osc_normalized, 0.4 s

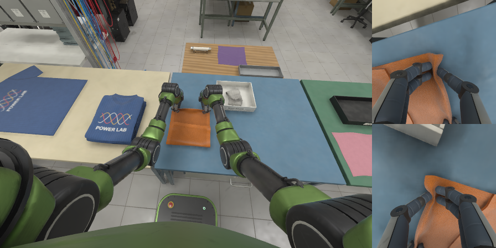R 699 -61 818, -5 -3 -100, -90 -42 6, 6, tips 0 -12 146, 12 11 146, -12 11 146. L 693 118 818, -5 2 -100, 94 -34 -6, 9, tips 0 14 145, 12 -12 146, -12 -12 146. Base. Camera 102 6 1601, 52 5 -85, 9 -100 0

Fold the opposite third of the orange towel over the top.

[-0.004, 0.000, 0.000, 0.000, 0.000, 0.000, 1.00, 0.000, 0.005, -0.003, 0.000, -0.032, 0.000, 0.000, -0.026, 0.000, -0.008, 0.003, 0.000, 0.000, 0.000, 0.000, 1.00, 0.000, -0.044, -0.006, 0.000, 0.036, -0.004, 0.000, 0.044, -0.003, 0.000, 0.000, 0.000]
